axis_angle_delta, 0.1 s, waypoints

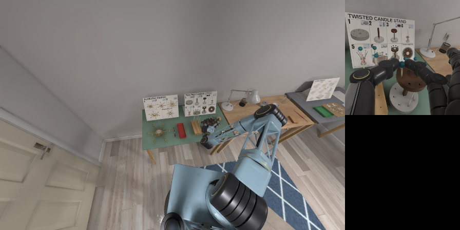R 729 -20 1047, 98 -9 -20, -6 -99 13, 8, tips 0 -18 175, 30 96 176, 0 13 178, -30 108 170. Base. Camera 13 217 2011, 60 11 -79, 18 -98 0

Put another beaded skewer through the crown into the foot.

position: 1.2 -0.5 -3.0; rotation: 0.04 0.96 -0.26 0.8; gripper: 0.0; thumb: 0.0 1.2 -0.5; index: 0.0 0.0 0.0; middle: 0.0 -1.8 -0.9; ring: 0.0 0.1 -0.1
base: 0.0 0.0 0.0
